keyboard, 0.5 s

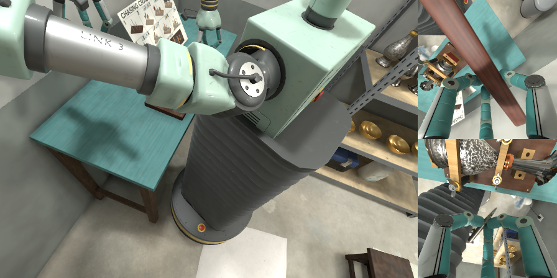R 83 484 748, 13 98 -12, 65 1 76, 4, tips 0 -15 132, 6 4 132, -5 5 133. L -231 319 471, 0 100 0, -53 0 -85, 27, tips 0 33 147, 11 -11 142, -11 -11 143. Base. Camera 1522, 15 83 54, 98 -18 0

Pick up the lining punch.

R> a65 f29 s85 i1 q4 j1 x4 L> x15
